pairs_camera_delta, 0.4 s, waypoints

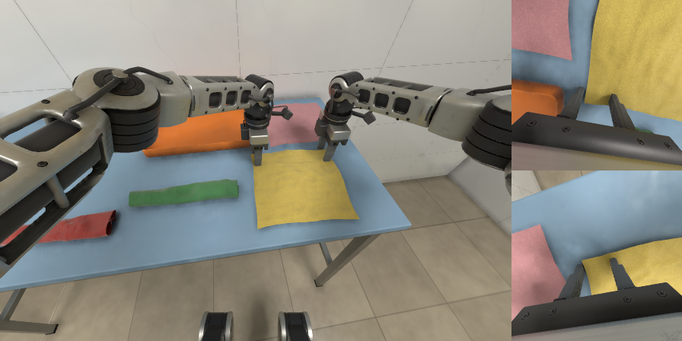R 215 -58 622, 0 67 74, 9 74 -67, 47. L 4 -45 610, 0 67 74, 9 74 -67, 46. Base. Head 0 49. Camera 443, 0 -66 -75

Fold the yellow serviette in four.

R: position x=+0 y=+2 z=+3 | L: position x=+0 y=+1 z=+1 rotation rx=+0.1 ry=+0.0 rz=+0.0 | base forward=+0 left=+0 turn_left=+0.0 | head pan=-0.1 tilt=+0.0
